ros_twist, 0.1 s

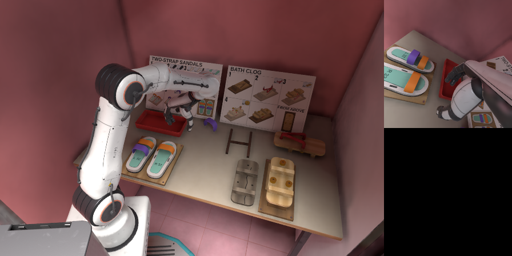R 531 -234 114, 0 1 -100, 58 82 1, 82, tips 21 15 177, 34 117 178, 9 118 178, -14 57 94, -31 55 84. Base. Camera -343 -293 902, 73 0 -68, -3 -100 -4

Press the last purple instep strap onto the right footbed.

twist: {linear: {x: 0.107, y: -0.211, z: -0.013}, angular: {x: -0.02, y: -0.02, z: -0.30}}
gripper: {position: 0.082}
thumb: {thumb_x: 0.000, thumb_y: 0.000, thumb_z: 0.000}
index: {index_x: 0.000, index_y: 0.000, index_z: 0.000}
middle: {middle_x: 0.000, middle_y: 0.000, middle_z: 0.000}
ring: {ring_x: 0.000, ring_y: 0.000, ring_z: 0.000}
little: {little_x: 0.000, little_y: 0.000, little_z: 0.000}
cmd_vel: {linear: {x: 0.000, y: 0.000}, angular: {z: 0.00}}
